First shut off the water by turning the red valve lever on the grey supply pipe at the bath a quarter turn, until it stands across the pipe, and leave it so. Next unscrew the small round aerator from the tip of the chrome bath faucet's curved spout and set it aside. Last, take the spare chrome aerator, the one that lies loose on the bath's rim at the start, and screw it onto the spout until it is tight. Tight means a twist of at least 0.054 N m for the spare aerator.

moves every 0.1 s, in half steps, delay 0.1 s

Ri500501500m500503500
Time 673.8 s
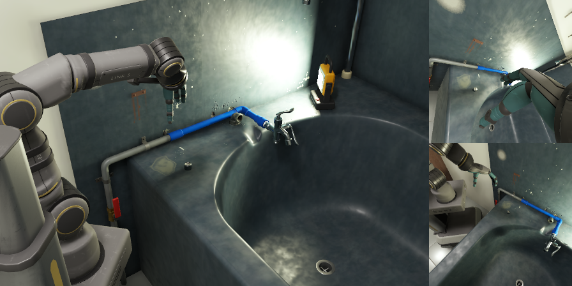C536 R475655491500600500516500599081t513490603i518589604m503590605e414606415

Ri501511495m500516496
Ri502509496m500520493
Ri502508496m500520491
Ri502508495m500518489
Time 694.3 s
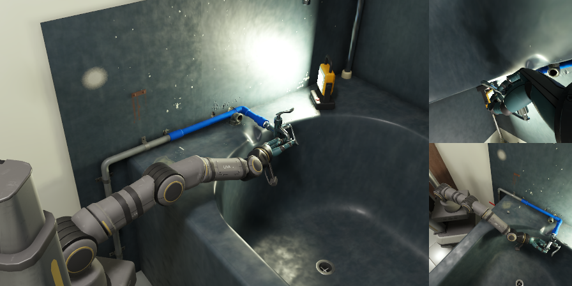C536 R558724555589481542468540586021t513515605i513560605m505536562e468693466

R473504482t500506499
R486494471t500508499
R504484462t501508499
R518480463t500503500
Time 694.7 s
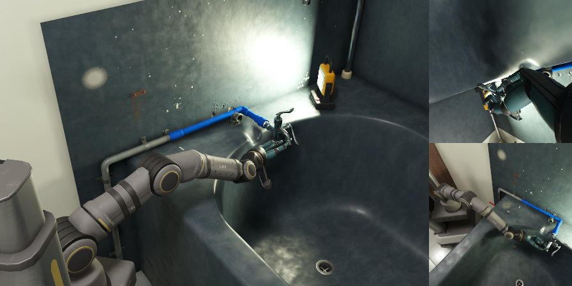C536 R554725552589481542468540586019t512517604i513560605m505537563e466685466

R525484481t500499500
R528490502
R531492514
R535492516m500500499
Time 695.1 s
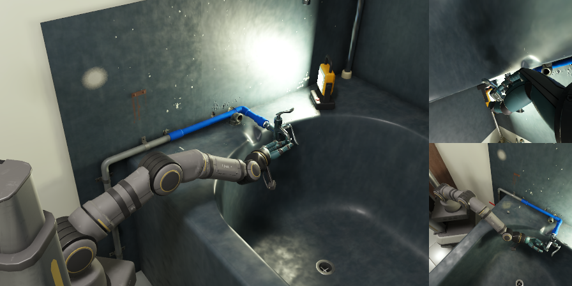C536 R557722549589482543467541585019t513519604i513563605m505537563e467683464

R527494521i500495500
R515502527i500494500
R496510530
R486514529i500499500m500500502
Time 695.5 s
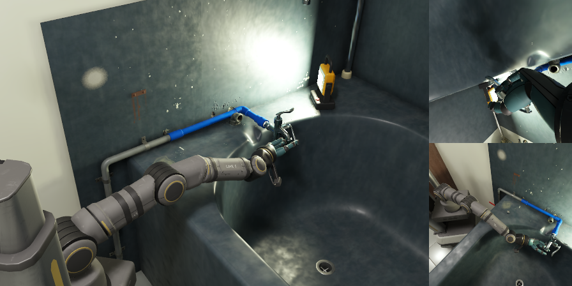C536 R561722552589482542468541586017t513519604i513560606m505536561e469692464

R477514517i500501500
R470512502
R464510494
R462510492t500503500e490450497
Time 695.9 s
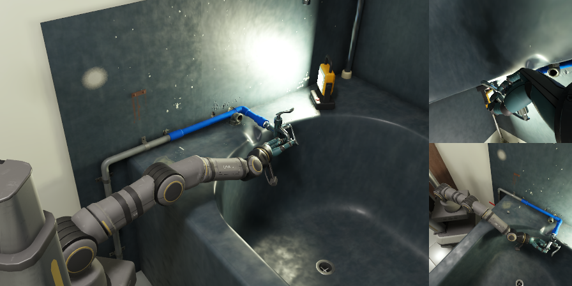C536 R558724555589481542468540586020t513516605i513560606m505536562e468693466

R471504480t501506500
R480496469t501508500
R490492469t501508500
Rt500503500
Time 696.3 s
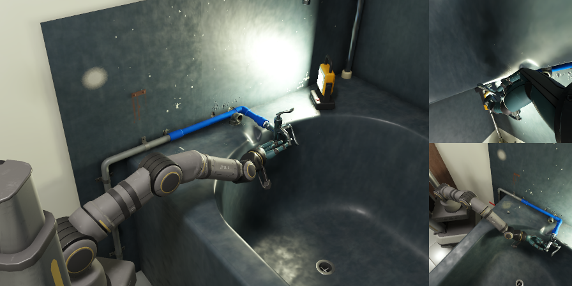C536 R553724551589481542468540586017t513518605i513560606m505536563e466685465

Rt500499500
hold
hold
hold
R513492491
